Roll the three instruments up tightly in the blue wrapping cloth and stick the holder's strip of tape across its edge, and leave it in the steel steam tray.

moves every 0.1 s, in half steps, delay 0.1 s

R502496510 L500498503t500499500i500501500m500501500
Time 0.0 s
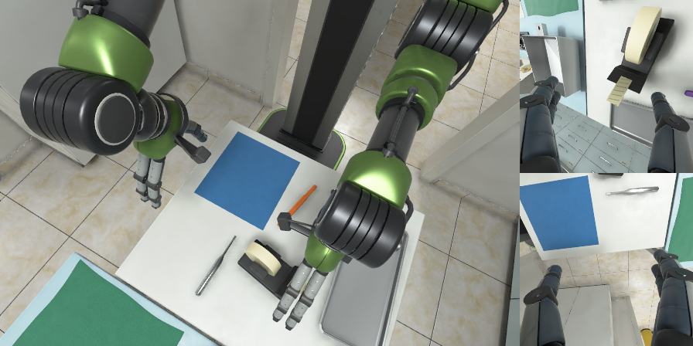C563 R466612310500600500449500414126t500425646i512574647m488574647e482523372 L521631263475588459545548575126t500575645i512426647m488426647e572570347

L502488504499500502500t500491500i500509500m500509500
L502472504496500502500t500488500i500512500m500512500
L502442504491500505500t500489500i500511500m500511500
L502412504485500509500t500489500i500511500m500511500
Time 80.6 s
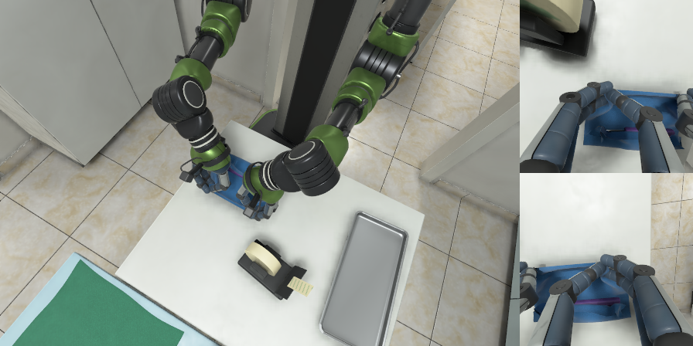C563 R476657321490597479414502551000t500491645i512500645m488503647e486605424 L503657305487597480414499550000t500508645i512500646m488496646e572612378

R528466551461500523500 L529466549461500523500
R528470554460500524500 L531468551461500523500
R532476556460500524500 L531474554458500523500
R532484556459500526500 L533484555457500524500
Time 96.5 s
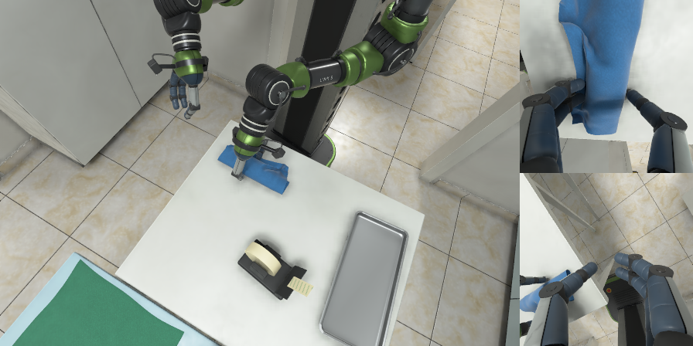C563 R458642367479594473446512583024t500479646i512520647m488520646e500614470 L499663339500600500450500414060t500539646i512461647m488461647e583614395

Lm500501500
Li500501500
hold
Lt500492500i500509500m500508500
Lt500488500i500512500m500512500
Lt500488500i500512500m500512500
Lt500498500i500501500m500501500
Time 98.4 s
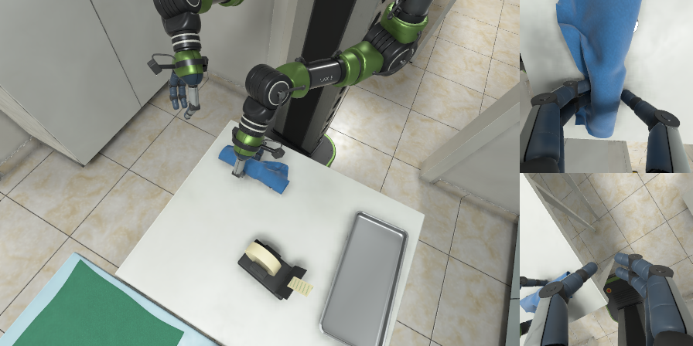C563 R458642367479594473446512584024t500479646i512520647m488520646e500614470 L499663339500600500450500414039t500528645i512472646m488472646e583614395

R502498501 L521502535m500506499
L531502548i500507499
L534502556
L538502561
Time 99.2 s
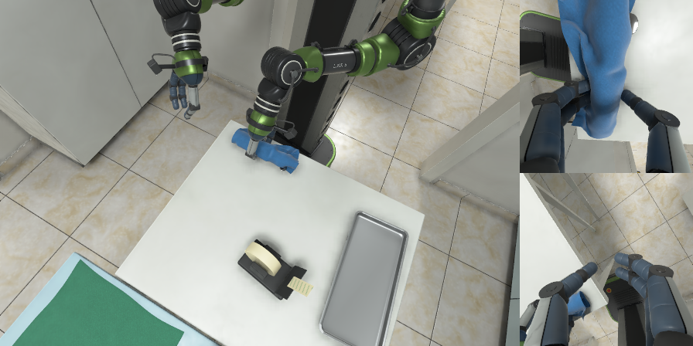C563 R458642367479594473446512584024t500479646i512520647m488520646e500614470 L508663353500600500450500414038t500529646i512473646m488473646e597613400

L519502531
L514502521
L510502516
hold
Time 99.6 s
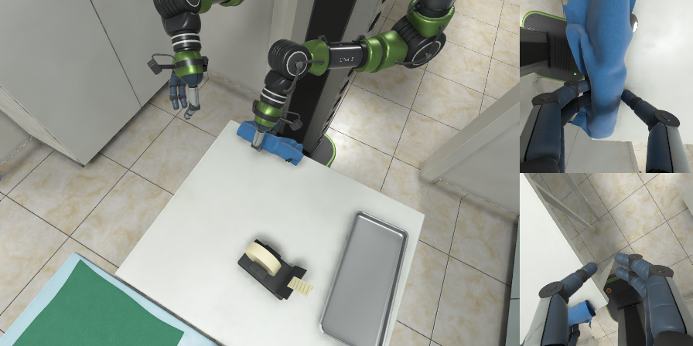C563 R458642367479594473446512584024t500479646i512520647m488520646e500614470 L511663359500600500450500414039t500528646i512473647m488473646e602612401

hold
hold
hold
hold
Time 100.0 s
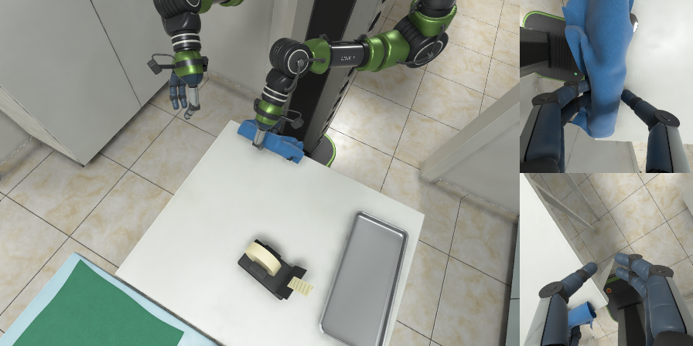C563 R458642367479594473446512584024t500479646i512520647m488520646e500614470 L511663360500600500450500414039t500528646i512473647m488473646e603612401

hold
hold
hold
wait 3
L503502503500498500500
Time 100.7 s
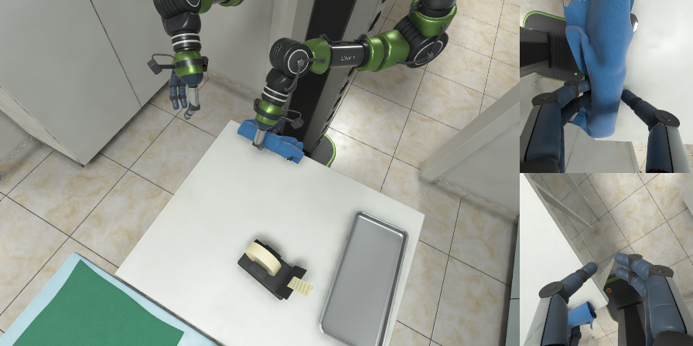C563 R458642367479594473446512584024t500479646i512520647m488520646e500614470 L511663360500600500450500414039t500528646i512473647m488473646e603612401

hold
hold
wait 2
Lt500490497
hold
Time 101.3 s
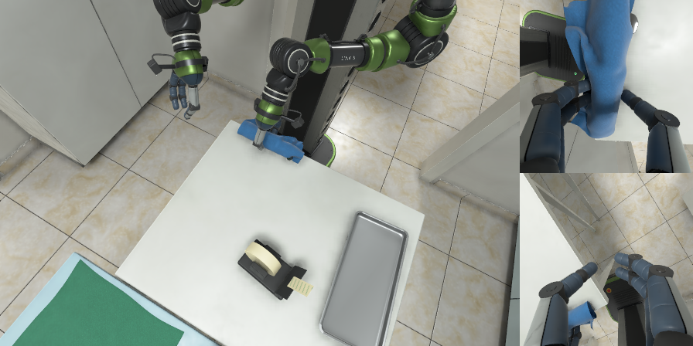C563 R458642367479594473446512584024t500479646i512520647m488520646e500614470 L511663360500600500450499413038t500528646i512473647m488473646e603612401

hold
hold
L502500501
hold
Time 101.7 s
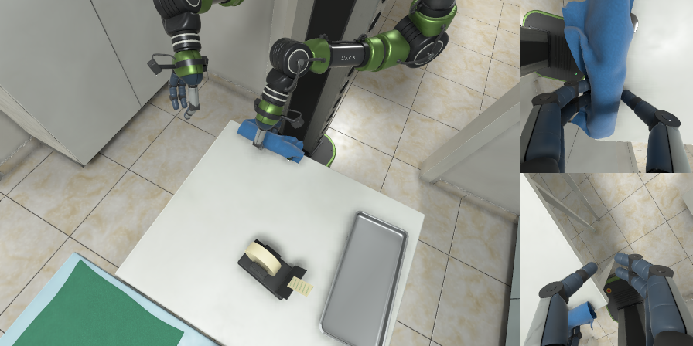C563 R458642367479594473446512584024t500479646i512520647m488520646e500614470 L512663360500600500450500413038t500528645i512472647m488473646e603612401

hold
hold
hold
hold
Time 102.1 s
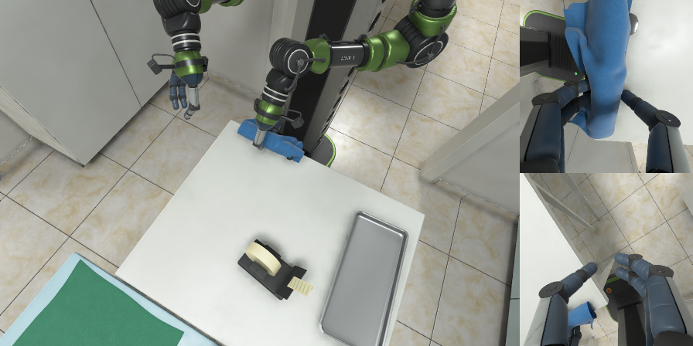C563 R458642367479594473446512584024t500479646i512520647m488520646e500614470 L512663360500600500450500413038t500528645i512472647m488473646e603612401

hold
hold
hold
hold
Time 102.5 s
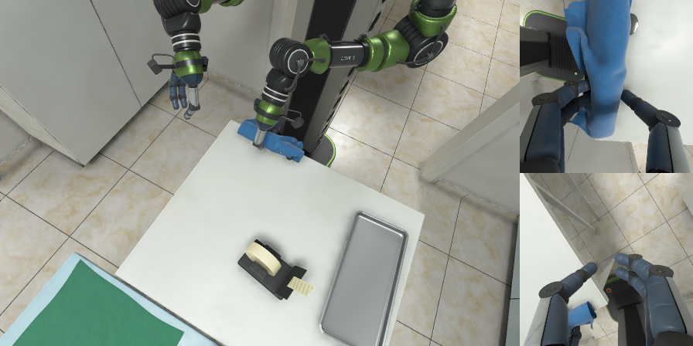C563 R458642367479594473446512584024t500479646i512520647m488520646e500614470 L512663360500600500450500413038t500528645i512472647m488473646e603612401

hold
hold
hold
hold
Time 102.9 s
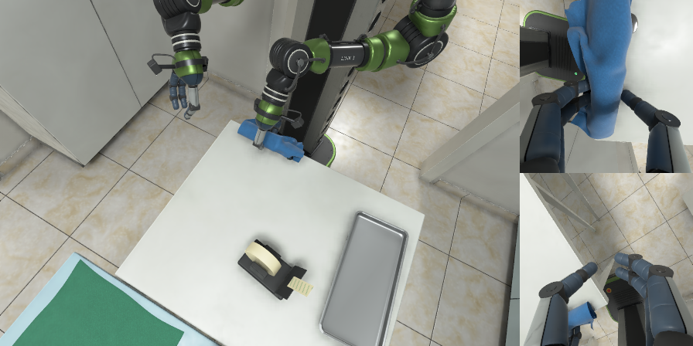C563 R458642367479594473446512584024t500479646i512520647m488520646e500614470 L512663360500600500450500413038t500528645i512472647m488473646e603612401

hold
hold
hold
hold
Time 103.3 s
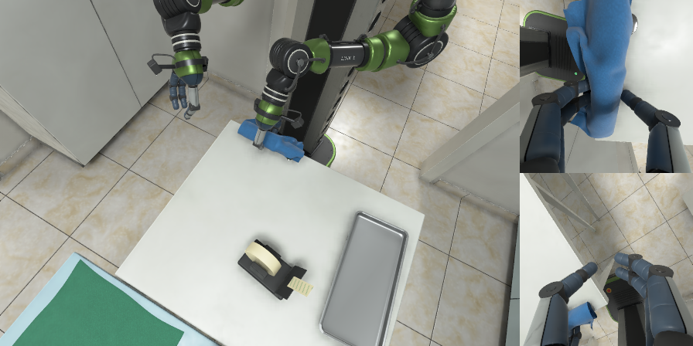C563 R458642367479594473446512584024t500479646i512520647m488520646e500614470 L512663360500600500450500413038t500528645i512472647m488473646e603612401

hold
hold
hold
hold
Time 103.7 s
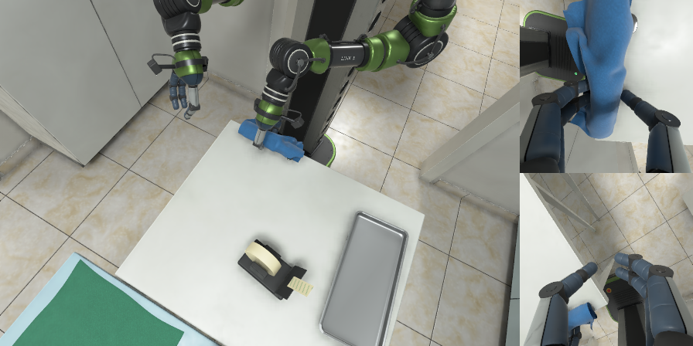C563 R458642367479594473446512584024t500479646i512520647m488520646e500614470 L512663360500600500450500413038t500528645i512472647m488473646e603612401

hold
hold
hold
hold
hold
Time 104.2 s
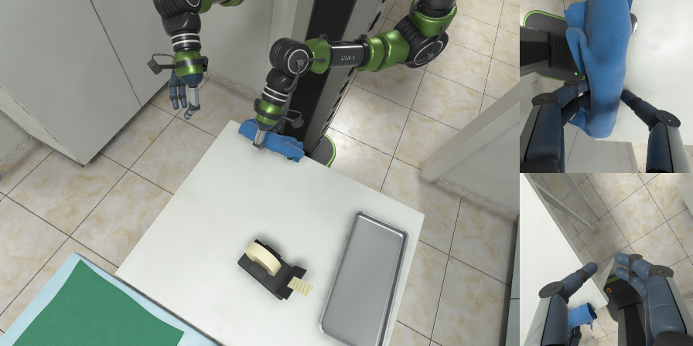C563 R458642367479594473446512584024t500479646i512520647m488520646e500614470 L512663360500600500450500413038t500528645i512472647m488473646e603612401

hold
hold
Lt500491498
Lt500496499i500504499m500503499
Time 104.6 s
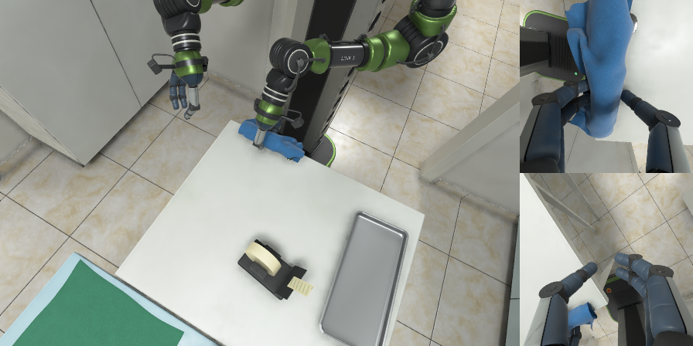C563 R458642367479594473446512584024t500479646i512520647m488520646e500614470 L512663360500600500450500413038t500528645i512472647m488472647e603612401

Lt500501500i500499500m500499500
Lt500504500i500497500m500497500
Lt500504500i500497500m500496500
Lt500504501
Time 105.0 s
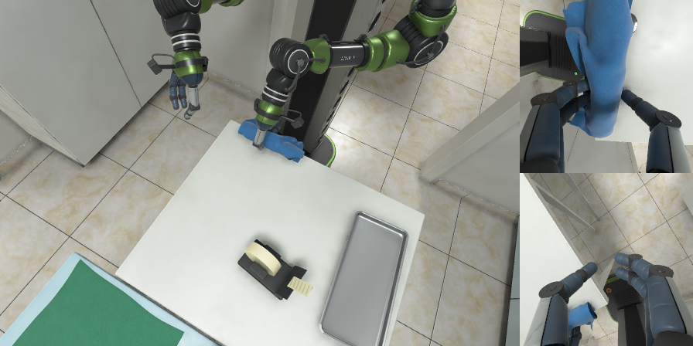C563 R458642367479594473446512584024t500479646i512520647m488520646e500614470 L512663360500600500450500413042t500530645i512471647m488471646e603612401

L500502503497500503500t500503501
L500506503488500508500t500503501
L502510504484502510500
L502508504485502509500
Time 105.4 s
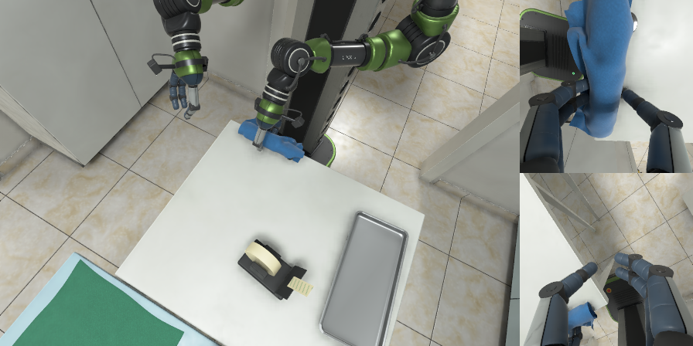C563 R458642367479594473446512583024t500479646i512520647m488520646e500614470 L511664360497600496450495413047t500532646i512469647m488468646e604611401

hold
hold
Lt500501500m500501500
hold
hold
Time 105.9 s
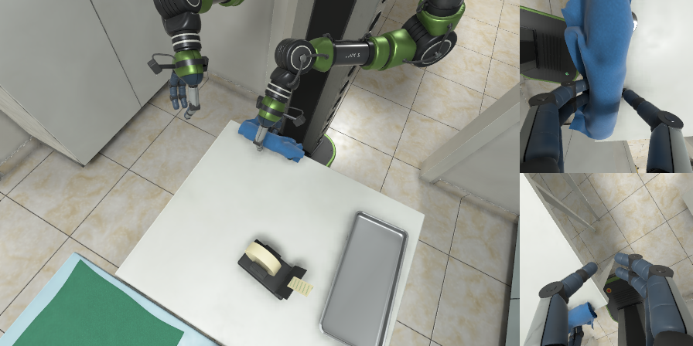C563 R458642367479594473446512584024t500479646i512520647m488520646e500614470 L511664360494599491450489414047t500533646i512469647m488469646e607611401

hold
Lt500494500i500507500m500506500
Lt500488500i500512500m500512500
Lt500488500i500512500m500512500
Li500512500m500512500
Lt500493498i500506498m500505498
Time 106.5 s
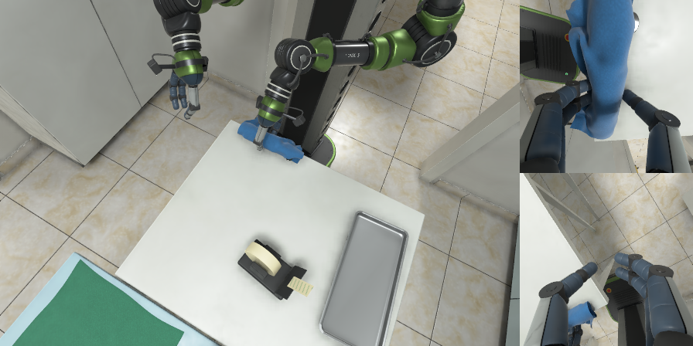C563 R458642367479594473446512584024t500479646i512520647m488520646e500614470 L511664360494599491450489414039t500530647i512474648m488474648e607611401

Lt500487497i500510497m500509497
Lt500483495i500513496m500512496
hold
hold
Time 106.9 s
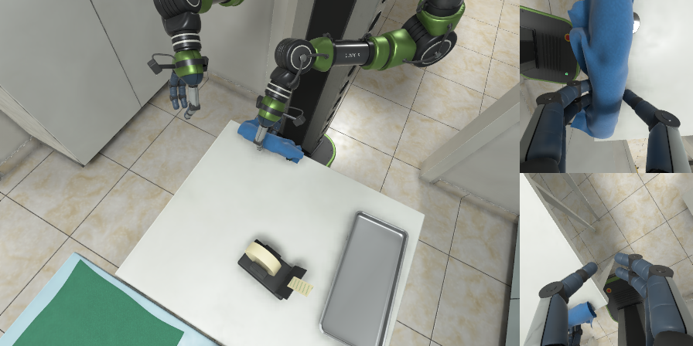C563 R458642367479594473446512584024t500479646i512520647m488520646e500614470 L511664360494599491450489414038t500530646i512475648m488475647e607611401

hold
Li500513496
hold
hold
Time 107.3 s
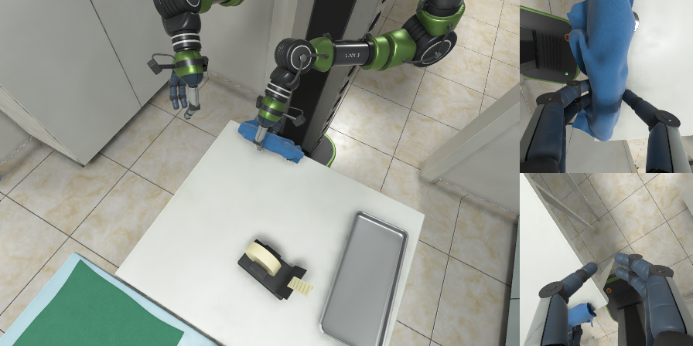C563 R458642367479594473446512584024t500479646i512520647m488520646e500614470 L511664360494599491450489414038t500530646i512475648m488475647e607611401

hold
L503502500
L501500498501498498500
L500494497503498497500
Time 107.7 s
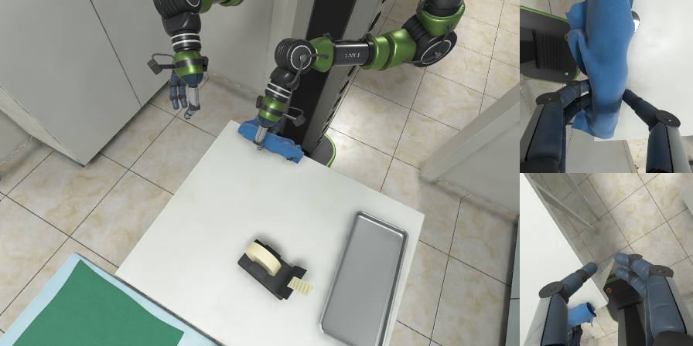C563 R458642367479594473446512584024t500479646i512520647m488520646e500614470 L511664360494599491450489414038t500530646i512475648m488475647e607611401

L496488492
L493484484504500498500
L486482476504500498500
L481484469504500498500
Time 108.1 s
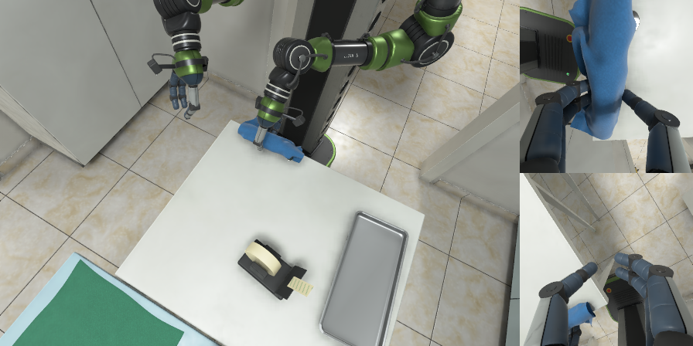C563 R458642367479594473446512584024t500479646i512520647m488520646e500614470 L511663359496600492450491414038t500529646i512474648m488474647e605611401

L479486465504500498500
L479476462504500498500
L482464465505500497500
L483450471505500497500
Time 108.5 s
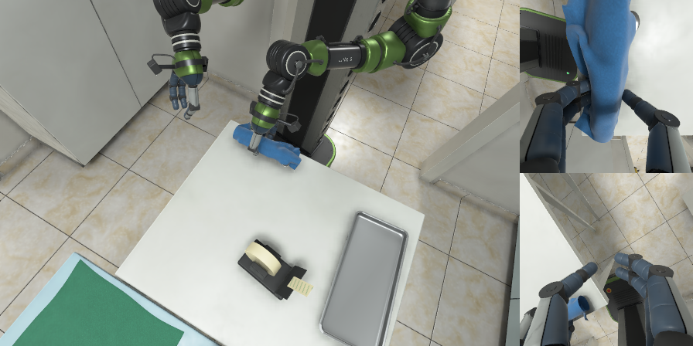C563 R458642366479594473446512584024t500479646i512520647m488520646e500614470 L507659352497600496450495413038t500529646i512474647m488474647e597613400

L485442475505500497500
L488448480505500497500
L491460485
L496476492
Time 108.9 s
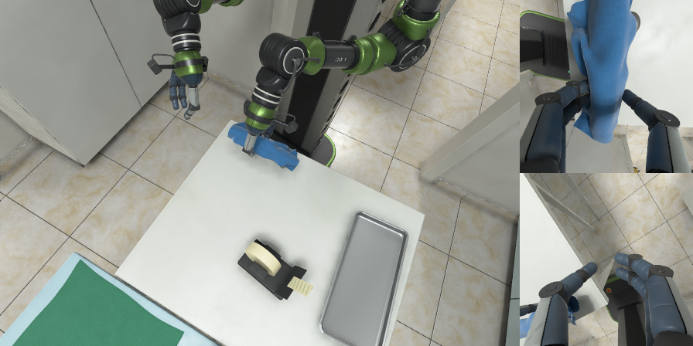C563 R458642366479594473446512584024t500479646i512520647m488520646e500614470 L505652348499600499450498413038t500529646i512474647m488474647e591614399

L500488497501500498500
hold
hold
hold
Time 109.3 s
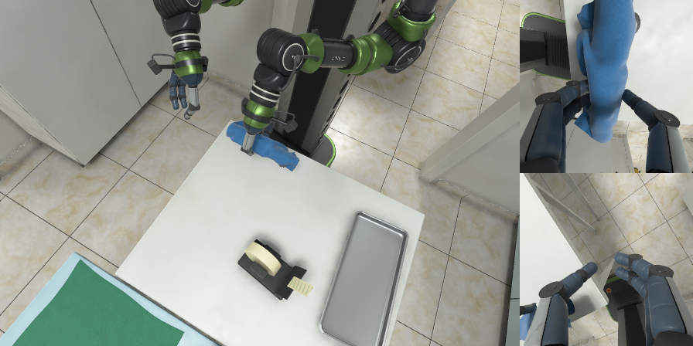C563 R458642367479594473446512584024t500479646i512520647m488520646e500614470 L504649347500600500450500413038t500529646i512474647m488474647e589614398

hold
hold
hold
hold
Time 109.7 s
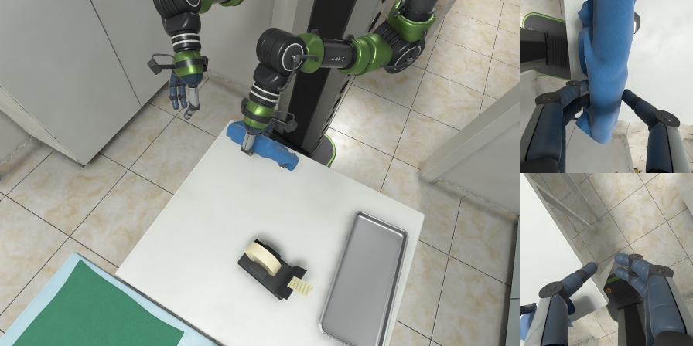C563 R458642367479594473446512584024t500479646i512520647m488520646e500614470 L504649347500600500450500413038t500529646i512474647m488474647e589614398

hold
hold
hold
hold
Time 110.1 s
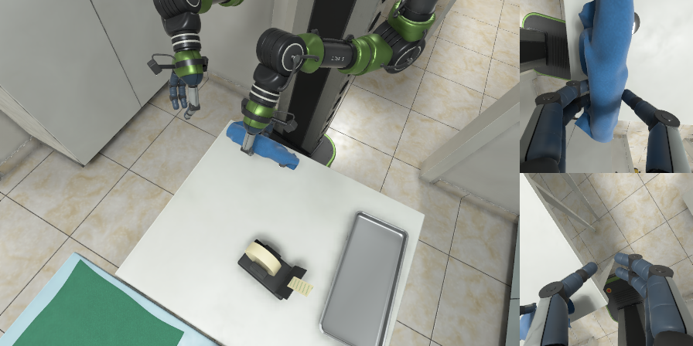C563 R458642367479594473446512584024t500479646i512520647m488520646e500614470 L504649347500600500450500413037t500529646i512475647m488475647e589614398

hold
hold
hold
hold
